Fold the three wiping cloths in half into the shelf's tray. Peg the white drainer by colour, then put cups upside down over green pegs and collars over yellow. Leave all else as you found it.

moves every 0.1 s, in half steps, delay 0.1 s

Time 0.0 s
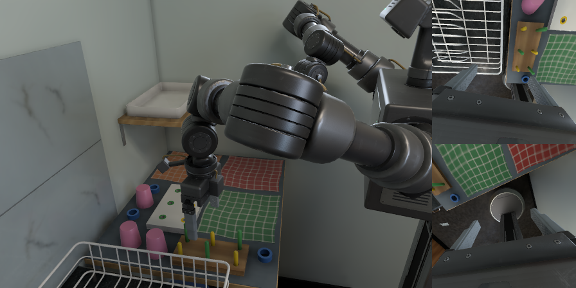C526 R565605467500600500540500592110e572519527 L490616391500600500540500592110e517530338

hold
R500496500 L500496500
R500488500e500488500 L500488500e500488500
R500476500e500476500 L500476500e500476500
R502464499e500464500 L500464500e500462500
R502454499e503456501 L502454499e500456500
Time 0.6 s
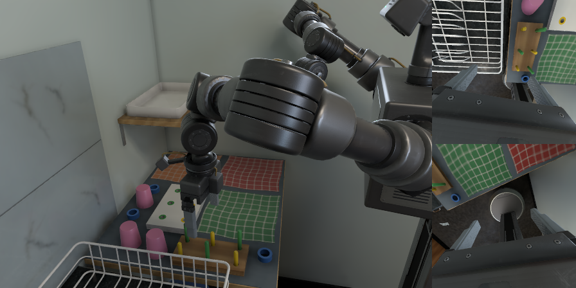C526 R565603467500600500540500592110e572517527 L490613391500600500540500592110e517528338

R502444499e505448502 L503442501e502450499
R500446500e503450501 L501446502e502452499
R500454500e500454500 L501452502e500454500
R500458500e498456501 L500458500e500456500
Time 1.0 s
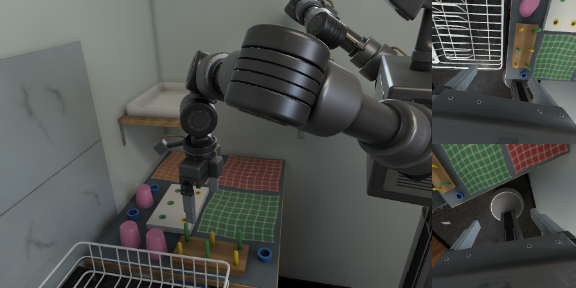C526 R565594467500600500540500592110e573508527 L490604391500600500540500592110e517518338

R500456500e500456500 L500456500e500454500
R500452500e501454502 L500454500e500454500
R501454502e500454500 L500454500e500454500
R501456502e500456500 L500454500e500456500
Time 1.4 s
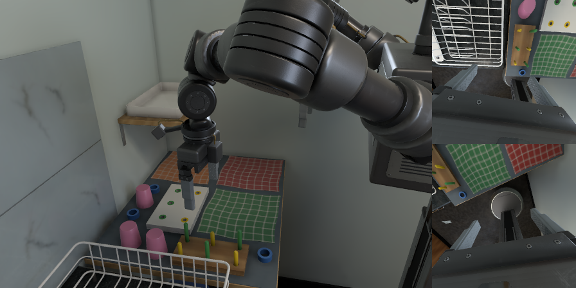C526 R565584467500600500540500592110e573499527 L490594391500600500540500592110e517509338

R500458500e498458501 L500458500e500458500
R500456500e500456500 L500456500e500456500
R500456500e500456500 L500456500e500456500
R500456500e500456500 L500456500e500456500
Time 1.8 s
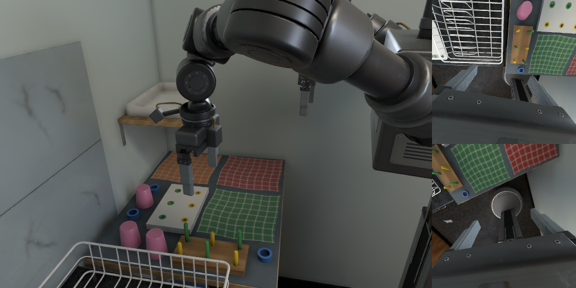C526 R565575467500600500540500592110e573490527 L490586391500600500540500592110e517501338

R502456499e500456500 L503456501e500456500
R502456499e500456500 L503456501e500456500
R500456500e500456500 L500454500e500456500
R500458500e500458500 L500456500e500458500
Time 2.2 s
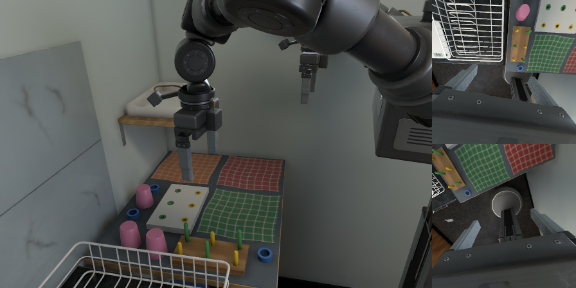C526 R565566467500600500540500592110e573481527 L490577391500600500540500592110e517492338

R501462502e498460501 L500462500e498460501
R501468502e493464499 L500470500e496462500
R500480500e493476499 L500480500e496474500
hold
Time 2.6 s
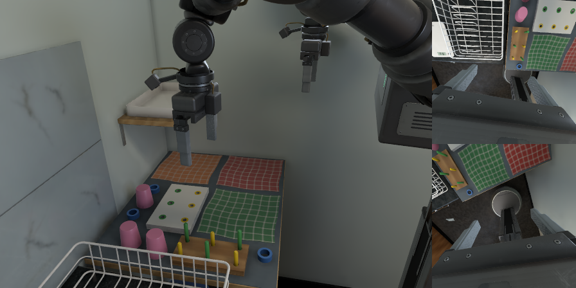C526 R565559467500600500540500592110e573473527 L490570391500600500540500592110e517484338

hold
hold
hold
hold
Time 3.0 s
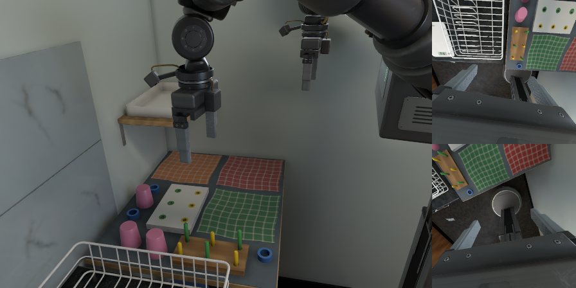C526 R565558467500600500540500592110e572472527 L490568391500600500540500592110e517483338

hold
R502500499500502500500
R500502496497506499500
R502506490495510498500
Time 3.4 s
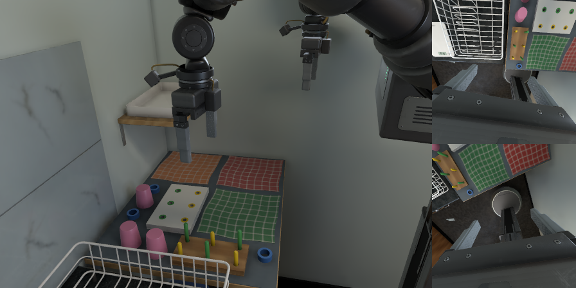C526 R565558467500600500540500591110e572472527 L490568391500600500540500592110e517482338

R501508484495514498500
R502510479492520497500e484524499
R502512475491524495500e479532503
R502514471489530494500e477540504
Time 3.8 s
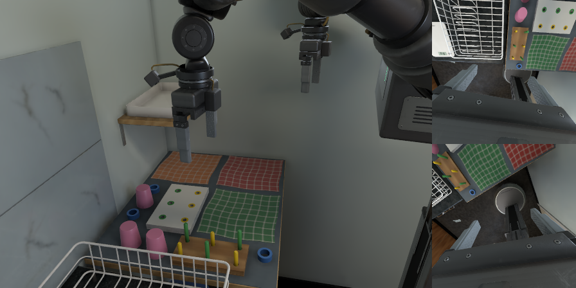C526 R566560464502600495550503586110e570475527 L490568391500600500540500592110e517482338

R503516463486534493500e477542502
R503516459485540491500e474548505
R503516453482544489500e474554505
R500516447479548488500e474560505
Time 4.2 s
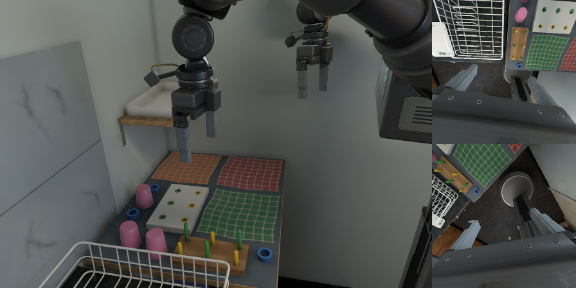C526 R566563456505599485570507571110e565483528 L490568391500600500540500592110e517482338

R498514442476554485500e475566507
R495512436474560481500e475572507
R492510429470566478500e476578506
R486508425467570476500e479586507
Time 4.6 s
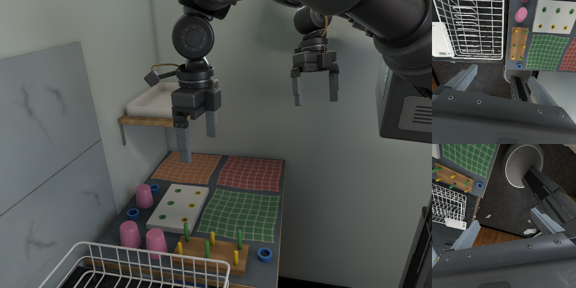C526 R565566444507594467592507538110e560496529 L490568391500600500540500592110e517482338

R480502423463574473500e482592508
R476496423460578465500e486598508
R471492426457584458500e492600510
R462486431454586453500e497604508
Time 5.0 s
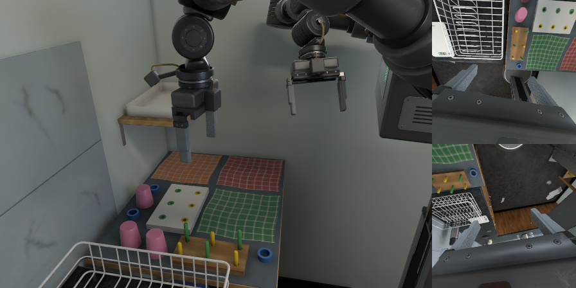C526 R561566429502582443599489488110e556513529 L490568391500600500540500592110e517482338

R453482436452590447500e501610506
R448480444449588440500e508610503
R445480452445590433500e513614500
R439480466443588427500e521608502
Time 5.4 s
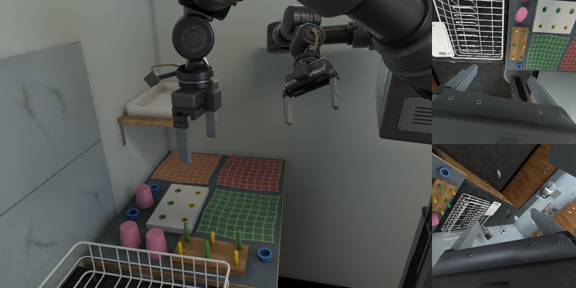C526 R552563417488561422564444447110e556534530 L490568391500600500540500592110e517483338

R436484481441586424500e526608495
R433492493439586420500e532610492
R432498505438584416500e535610486
R432508515435580415500e542606485
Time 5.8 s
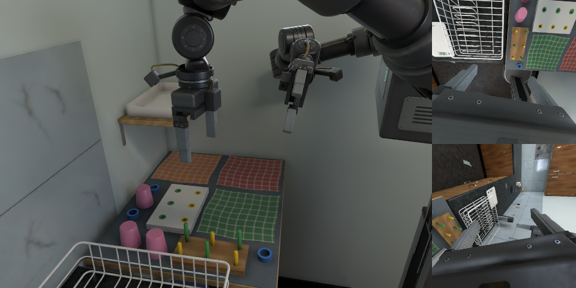C526 R541560413468542415501411455110e561555529 L490568391500600500540500592110e517482338

R431518527432580414500e547602483
R435528536433578416500e551596481
R444540545432576419500
R451548551433576421500
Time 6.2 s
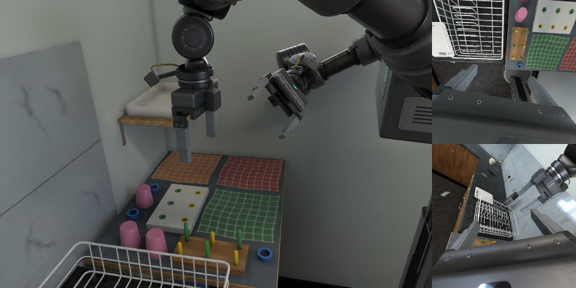C526 R526564419442531425435427521110e569574526 L490568391500600500540500592110e517482338

R459558556436574426500
R467564559437572430500
R477574561439570433500e563570478
R486574561441568439500e561562479
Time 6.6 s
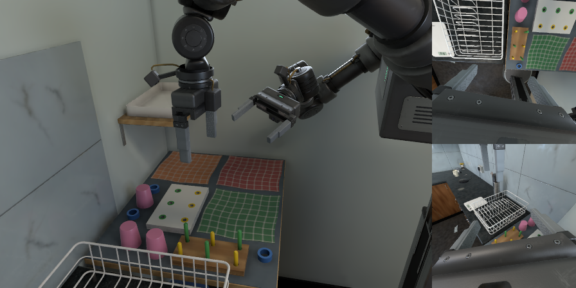C526 R519576430425536444436485576110e580590522 L490568391500600500540500592110e517482338

R496576559447566445500e558554478
R503576556451564450500e555548477
R510574550455560454500e552542479
R514568546459556459500e548536480
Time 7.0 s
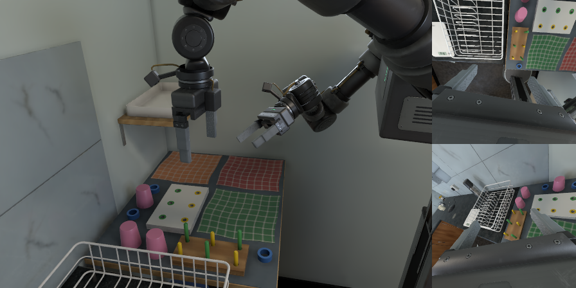C526 R518591441420548463479534592110e592601518 L490568391500600500540500592110e517482338

R519564542464552464500e545530482
R521558537471546469500e539524484
R522552534475542474500e534520489
R521544528479536479500e530516489
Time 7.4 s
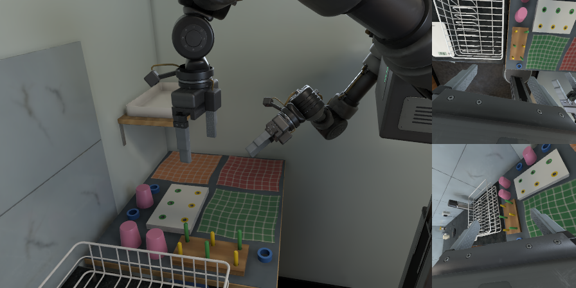C526 R521602448423559476516554583110e601608514 L490568391500600500540500592110e517482338

R519536522483528481500e524514491
R516528515489522485500e520508491
R511520510493516490500e513506494
R507510506496510495500e505504498
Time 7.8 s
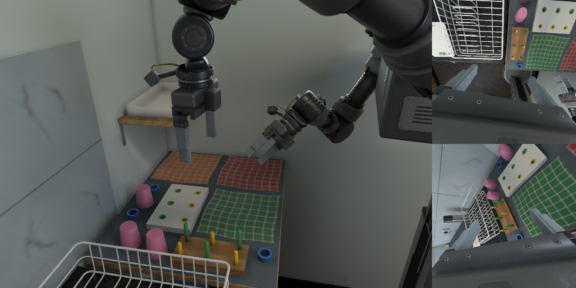C526 R525611453428567485541560569110e607610512 L490568391500600500540500592110e517482338

R502504504e502502499
R501500502500500500500
hold
hold
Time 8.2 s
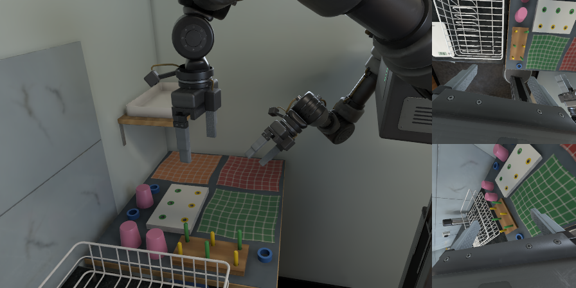C526 R526612453428568486544560567110e607611512 L490568391500600500540500592110e517483338

hold
B505500495
B519500484
L497502503 B534499470
